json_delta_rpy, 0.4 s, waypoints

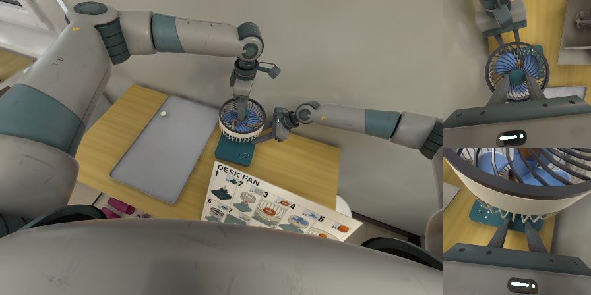R 575 -105 825, 6 59 -80, 100 -10 0, 45. L 576 -29 992, 0 -5 -100, -98 18 -1, 43. Base. Head 6 60. Camera 119 6 1503, 49 5 -87, 10 -99 0

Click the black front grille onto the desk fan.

{"right": {"position": {"x": 2.1, "y": -0.5, "z": -3.4}, "rotation": {"roll": -0.1, "pitch": -0.1, "yaw": 0.0}}, "left": {"position": {"x": 1.3, "y": -0.9, "z": 1.9}, "rotation": {"roll": 0.1, "pitch": 0.0, "yaw": 0.0}, "grip": 0.47}, "base": {"forward": 0.1, "left": 0.0, "turn_left": 0.0}}
